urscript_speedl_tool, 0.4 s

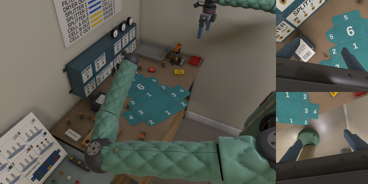R 390 587 1130, 0 100 0, 58 0 81, 110. L -80 788 973, -25 83 50, 97 20 15, 110. Camera 1034, 1 69 73, 100 -1 0

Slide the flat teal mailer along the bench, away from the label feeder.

speedl(in_tool([0.000, 0.000, 0.000, 0.00, 0.00, 0.00]), a=5) # right
rq_move(0) # right
speedl(in_tool([-0.124, 0.078, -0.044, -0.16, -0.66, -0.65]), a=5) # left
rq_move(0) # left
